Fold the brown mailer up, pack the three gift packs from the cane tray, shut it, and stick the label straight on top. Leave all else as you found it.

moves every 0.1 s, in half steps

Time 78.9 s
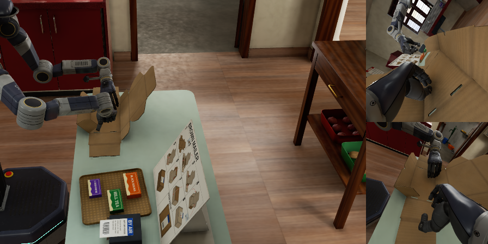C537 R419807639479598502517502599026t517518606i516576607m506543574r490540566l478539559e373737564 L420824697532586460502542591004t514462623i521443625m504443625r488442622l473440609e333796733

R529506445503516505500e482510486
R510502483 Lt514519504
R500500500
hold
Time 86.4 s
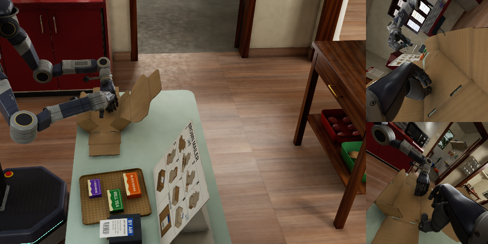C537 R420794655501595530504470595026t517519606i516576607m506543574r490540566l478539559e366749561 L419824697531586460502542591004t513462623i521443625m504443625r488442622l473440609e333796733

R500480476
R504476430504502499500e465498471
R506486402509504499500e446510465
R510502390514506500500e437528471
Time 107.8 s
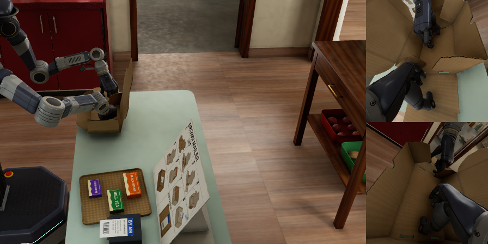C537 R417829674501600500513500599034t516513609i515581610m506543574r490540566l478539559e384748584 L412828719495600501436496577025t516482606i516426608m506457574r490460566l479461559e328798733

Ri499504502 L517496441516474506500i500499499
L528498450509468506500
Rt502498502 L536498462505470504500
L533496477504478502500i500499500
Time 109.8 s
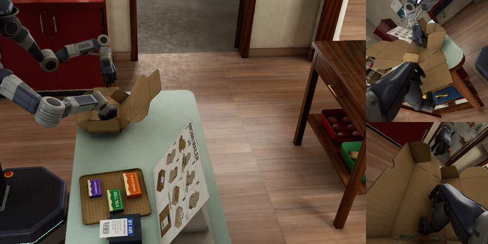C537 R417829674501600500513499599034t516513609i515580610m506543574r490540566l478539559e384748584 L408826749506598479471522593026t516482606i516424607m506457574r490460566l479461559e336789749

hold
hold
L500508497
L502520496
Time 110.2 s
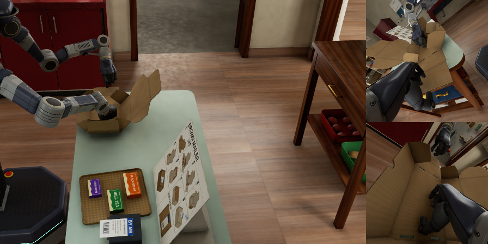C537 R417829674501600501513499599034t516513609i515581610m506543574r490540566l478539559e384748584 L408826749506598480471521593026t516482606i516424607m506457574r490460566l479461559e336790749

L503524493
L503518490
L503512488
L503506483
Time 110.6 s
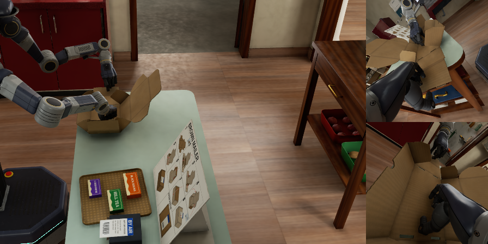C537 R417829674501600501513499599034t516513609i515581610m506543574r490540566l478539559e384748584 L408830747506598480471521593026t516482606i516424607m506457574r490460566l479461559e335790748

L503500483
Ri499503502 L501496484
L501488484
L503478483t500498499
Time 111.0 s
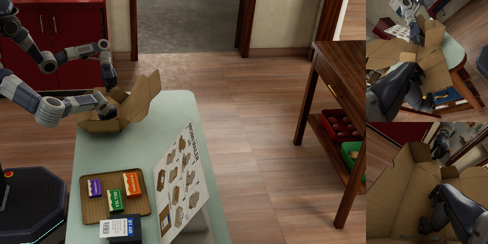C537 R417829674501600500513500599034t516513609i515580610m506543574r490540566l478539559e384748584 L409829745506598480471521593028t516484607i516424607m506457574r490460566l479461559e335791747

Rt502500502 L502462479t501497499
L501446474497502500500t501496498
L503436466494502499500t501495498
L503428466494500499500t501496499
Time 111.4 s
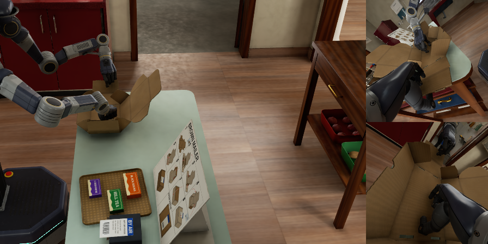C537 R417829674501600500513499599034t516513609i515581610m506543574r490540566l478539559e384748584 L409818740507597478472523593026t517481606i516424607m506457574r490460566l479461559e336791746

L504426460493500497500
L507430451493500497500
L507440441493500500500t500499500
L507450434493500500500
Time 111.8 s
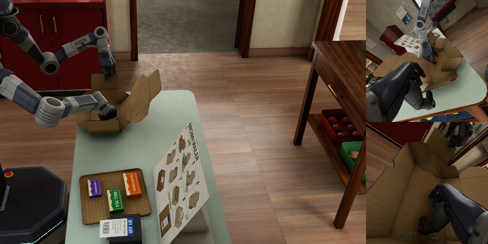C537 R417829674501600501513499599034t516513609i515581610m506543574r490540566l478539559e384748584 L411803730508596474472528592024t517480606i516424607m506457574r490460566l479461559e338790743

L508460428494500499500
Rt503500502 L508468423496500498500t499500500
L507476434
L503480453t500501500
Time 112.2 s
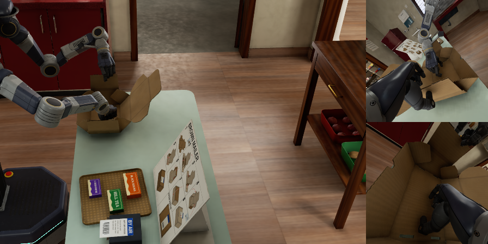C537 R417829674501600501513499599034t516513609i515581610m506543574r490540566l478539559e384748584 L412795714509595471472530591024t516480606i516424607m506457574r490460566l479461559e340791739

L498480497497500500500
L492476550
Ri499502502 L487482588493496497500
L484496605488494497500e484492546
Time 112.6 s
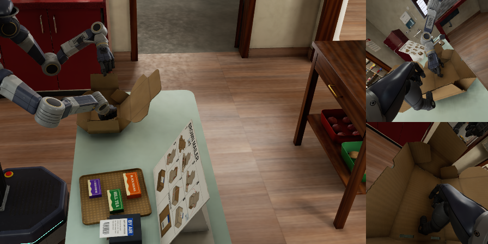C537 R417829674501600501513499599034t516513609i515581610m506543574r490540566l478539559e384748584 L411791722511594469471533590025t516481606i516424607m506457574r490460566l479461559e340790742

L484512615484492494500e474492553
L483524618477488492500e467494551
L484536612473486490500e468496541
L484546605470486489500
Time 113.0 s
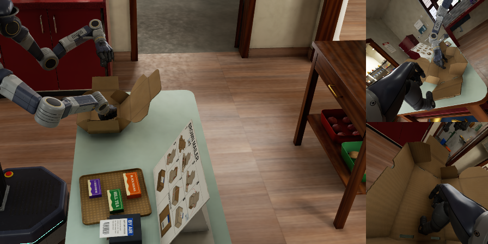C537 R417829674501600501513499599034t516513609i515581610m506543574r490540566l478539559e384748584 L407795747520587454467550580025t516481606i516424607m506457574r490460566l479461559e333789753

L481564587468486486500
L477586564463484482500
L480572537471488487500
L492532513
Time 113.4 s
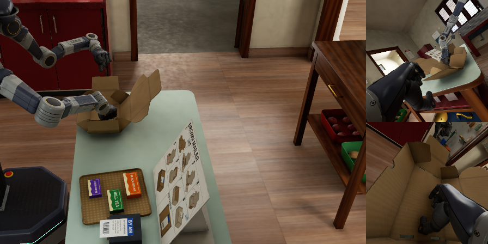C537 R417829674501600500513499599034t516513609i515580610m506543574r490540566l478539559e384748584 L403810761535569437467572561025t516481606i516424607m506457574r490460566l479461559e330788755

hold
Rt503501502 L500500497
Lt500501500i500499500
Ri499502502 L503512488500498500500t499506503i499495503
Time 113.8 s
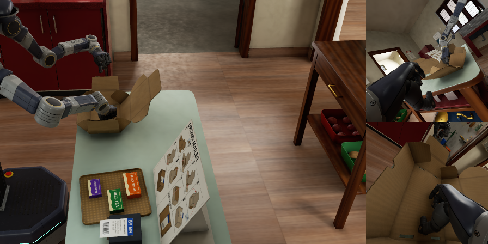C537 R417829674501600501513499599034t516513609i515581610m506543574r490540566l478539559e384748584 L403811761535569437467572561026t516481606i516424607m506457574r490460566l479461559e330788756

L508530470496498498500
L510538456496500498500i499497502
L509534454497500500500
L507522455497500500500
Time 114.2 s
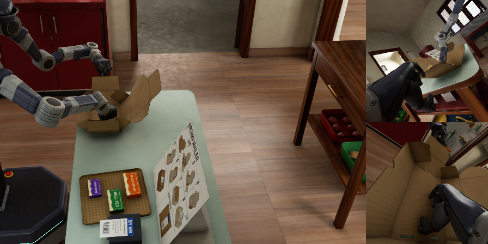C537 R417829674501600501513499599034t516513609i515581610m506543574r490540566l478539559e384748584 L405818753536567435467574559034t515487609i515420610m506457574r490460566l479461559e329791751

L507508455498502497500
L506494454499504498500
L507488441498508501500
L509490430498510501500i501504501
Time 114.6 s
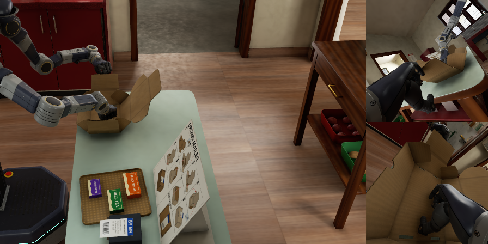C537 R417829674501600500513500599034t516512609i515580610m506543574r490540566l478539559e384748584 L406816744536564432470577556034t515487609i515418610m506457574r490460566l479461559e328794746

Rt503502502 L514482433499508498500i500503501
L508486440499508498500
L507498441500510500500
Rt502501502 L508508440506510501500
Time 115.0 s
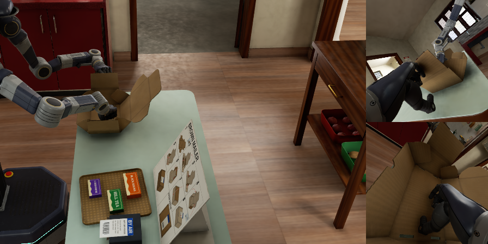C537 R417829674501600500513499599034t516513609i515581610m506543574r490540566l478539559e384748584 L408813730531563429474577558033t515487609i515421611m506457574r490460566l479461559e328796740

L510516439511510505500
L508522440517510507500i500499500
L508524443523510508500
L507518451525510507500i500499500
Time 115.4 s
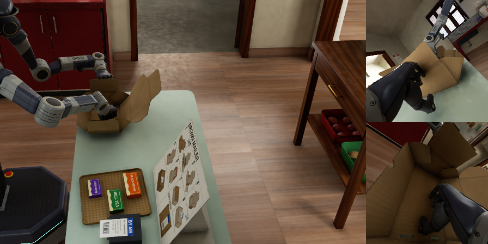C537 R417829674501600501513499599034t516513609i515581610m506543574r490540566l478539559e384748584 L410818717523573436476568569033t515487609i515420611m506457574r490460566l479461559e328797737

L505512462523506508500
L500502490516502506500i500499500e497500507
L496490522510500503500
L495472558506496501500
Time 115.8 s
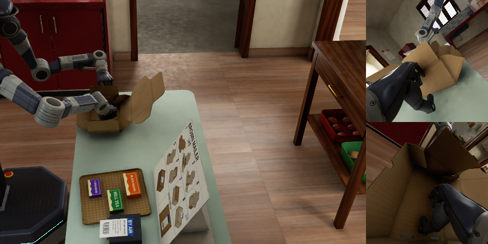C537 R417829674501600501513499599034t516513609i515581610m506543574r490540566l478539559e384748584 L410818715518581445475558578033t515487609i515420610m506457574r490460566l479461559e328796738

L490456586504496502500
Ri499501502 L488444597508498504500i500499500
L488436597515498504500
L492428572522500506500
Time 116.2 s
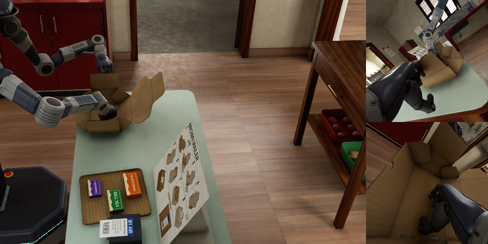C537 R417829674501600501513499599034t516513609i515581610m506543574r490540566l478539559e384748584 L408807735518585451472552581034t515487609i515419610m506457574r490460566l479461559e331793746

L499420533526500509500i500501500
L506416491527498510500e520474535
Rt503502502 L509418457527494510500e519478526
L505438445520480508500
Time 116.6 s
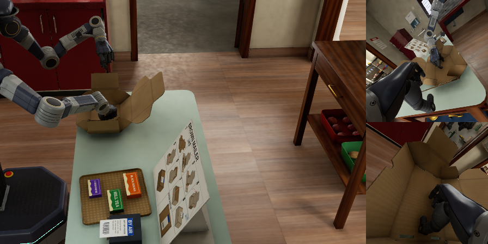C537 R417829674501600501513499599034t516513609i515580610m506543574r490540566l478539559e384748584 L408789736512595470467532589033t515487609i515420611m506457574r490460566l479461559e336787753

L499468444511462502500
L494494450505448497500
L489510454500440493500
L489516454497436492500
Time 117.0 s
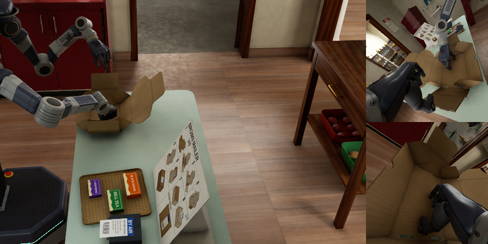C537 R417829674501600501513499599034t516513609i515580610m506543574r490540566l478539559e384748584 L407786725522596482436528572033t515487609i515420611m506457574r490460566l479461559e328795743

L489516454499436491500
L487516455499436491500
L487518455499434491500
L486524456498436494500
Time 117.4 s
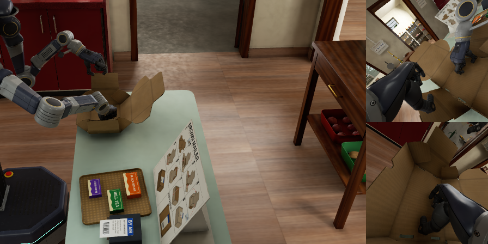C537 R417829674501600501513499599034t516513609i515581610m506543574r490540566l478539559e384748584 L405790716534594494412534532033t515487609i515420611m506457574r490460566l479461559e309802725

L484528457498440497500
L481536457494440499500
L476548456491438501500
L477544465494448502500
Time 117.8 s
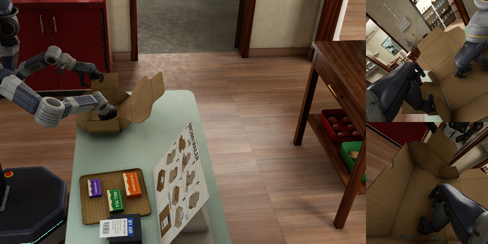C537 R417829674501600501513499599034t516513609i515581610m506543574r490540566l478539559e384748584 L401798706534594506407535487033t515487609i515420611m506457574r490460566l479461559e297802720

L488522484497472500500
hold
hold
L501502502
Lt500500501i500498500
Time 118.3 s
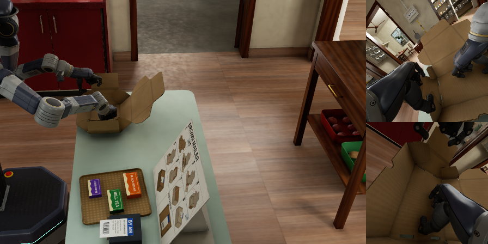C537 R417829674501600501513499599034t516513609i515581610m506543574r490540566l478539559e384748584 L399800704534594509409535476033t515487609i515420611m506457574r490460566l479461559e297802721

Lt500507506i500489503m500497509r500500503
Lt501521510i501476503m498480531r499496520l501501511
Lt501536505i504459498m498442539r495465546l498487536
Lt500539492i506463493m498421522r494423539l493448542
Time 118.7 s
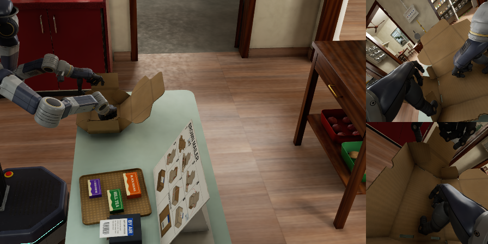C537 R417829674501600501513499599034t516513609i515581610m506543574r490540566l478539559e384748584 L399801704533594509409535476079t516508619i516393614m504435607r489454592l479462576e297802721

Lt497528487m500440503r496421517l487418513
Lt499514490m501472494r501446492l492434490
Lm500489495r503479491l498468482
Ri499500501 Lr502491494l502491491
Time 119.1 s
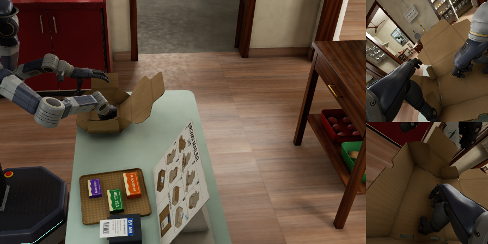C537 R417829674501600501513499599034t516513609i515581610m506543574r490540566l478539559e384748584 L399801704533594509409535476096t515536607i521371607m504374610r486373607l468380589e297802721

L496512501500500497500t500500499m500496498l501496495
L480540500503500488500l500497496
L474558499504500482500l500498499
L493552497504500485500
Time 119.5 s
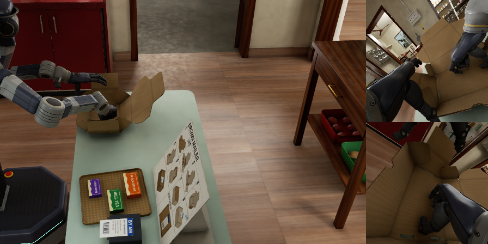C537 R417829674501600500513499599034t516513609i515581610m506543574r490540566l478539559e384748584 L396808704540591511412542476096t515536606i521371607m504370608r487369604l469375584e282799716

L521532502500500497500l500499500
L542508507497500512500
L550486508494500526500
Ri499499502 L550476511491500539500t501499501
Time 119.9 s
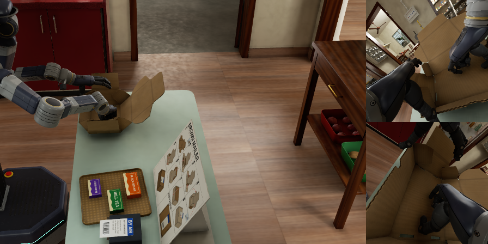C537 R417829674501600501513499599034t516514609i515581610m506543574r490540566l478539559e384748584 L403810704533594509409534475096t515537605i521371607m504370608r487369604l469375583e295802720

Rt503501502 L547474511490504541500
L551486510492508533500
L557502511494508526500
L561510513496508522500
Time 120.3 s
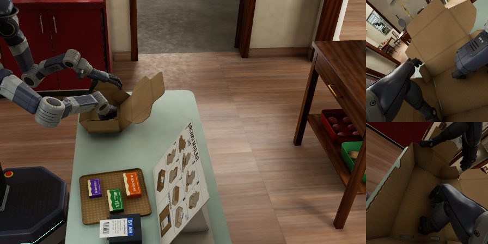C537 R417829674501600501513499599034t516513609i515580610m506543574r490540566l478539559e384748584 L414808706507600502403508478096t515536606i521371607m504370608r487369604l469375583e324799729

L553512512496508518500
L526514509496506515500
L501514504497504512500
L490512500499500508500
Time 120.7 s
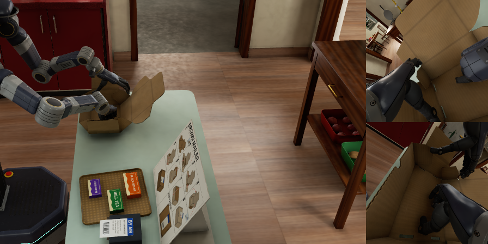C537 R417829674501600501513499599034t516513609i515580610m506543574r490540566l478539559e384748584 L420811708494600499402494483096t515536606i521371607m504370608r487369604l469375583e334796732

L487510499499500506500
L487504499
L484500499
L473496497
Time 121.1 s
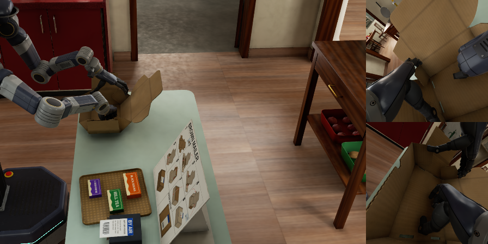C537 R417829674501600501513499599034t516513609i515580610m506543574r490540566l478539559e384748584 L417811708492600499402492483096t515536606i521371607m504367606r487369604l469375583e332796732

L463494497m500503502
Rt502502502 L460498496m500504502
L460502496m500505503
L460506496m500506504
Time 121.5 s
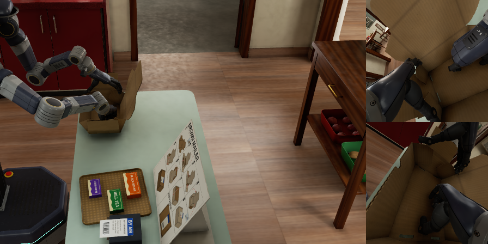C537 R417829674501600501513499599034t516513609i515580610m506543574r490540566l478539559e384748584 L409810707493600499402493483096t515536606i521371607m504366606r487369604l469375583e326799730

L463512497501500502500
L469518498500498497500m500507504
Ri499499501 L479524498501498492500m499508505
L489528498503496483500m499509505
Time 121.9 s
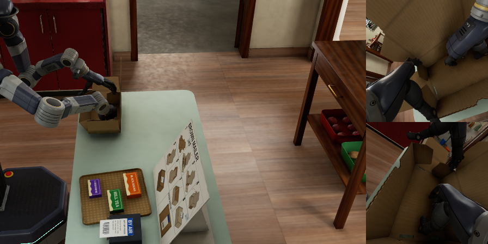C537 R417829674501600501513499599034t516513609i515581610m506543574r490540566l478539559e384748584 L403812706500600500402500482096t515536606i521371607m505366606r487369604l469375583e316801727

L495528493503490480500m499510506
L501522487502480489500m499511506
L508514480500472497500m499511506
L514512478500466503500m499511505
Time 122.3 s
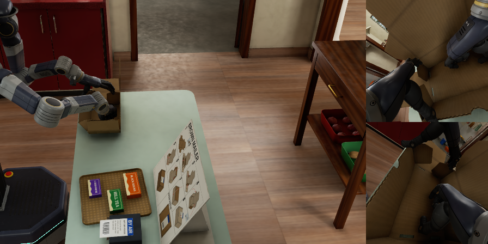C537 R417829674501600501513499599034t516513609i515581610m506543574r490540566l478539559e384748584 L403814704511599503405511470096t512537605i521371607m504369608r487369604l469375583e310802725

L516514478498464504500t504499502
L519514479498462504500t506499502
L519514479498462504500t509499502
L522514479498462504500t512499503
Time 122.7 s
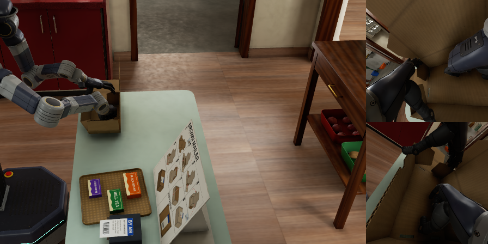C537 R417829674501600501514499599034t516513609i515581610m506543574r490540566l478539559e384748584 L406813699506600504416507447096t508537604i521371607m504371608r487369604l469375583e325799726

L520516483498468501500t513499503
Rt503501502 L510516490498482501500t510499502
Lm501506504
Lm501505504
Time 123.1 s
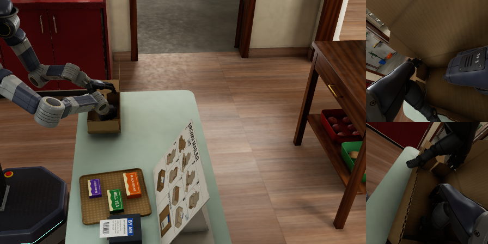C537 R417829674501600501513499599034t516513609i515581610m506543574r490540566l478539559e384748584 L408813697506600504424507435096t516536607i521371607m503372608r487369604l469375583e332797724

hold
R495506496 Lm501504504
R498470497 L500516497500498503500
R500430500i500498500e506454488 Lt504499500m501504504
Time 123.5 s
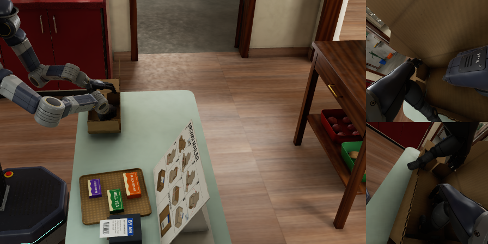C537 R416827673500600500513500599033t518514611i515580611m506543574r490540566l478539559e384747583 L409813697506600505424508435096t517536607i521371607m503371609r487369604l469375583e332797724

R503398500500502500500t498499499i500500499e506430481
R499390498t497499498e503434483 Lt503499500m501504503
R499390496501500502500e496440481
R502400482506500501500e484452467 Lt502498501m501504503e502500506
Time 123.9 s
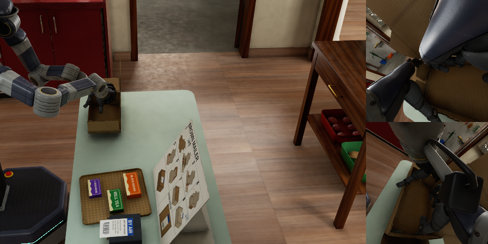C537 R417803673500600500514500599033t516513609i515580611m506543574r490540566l478539559e384732579 L409813697506600505424508435096t517537605i521371607m503370609r487369604l469375583e332797724

R503420453512502499500t499500500e464480442
R508442425518504497500e438516421 Lt501498502m502503503
R512462400525504497500e416544410 L500516500t501497502m501503502e496500501
R512478386529504496500e399568415 Lt501497502
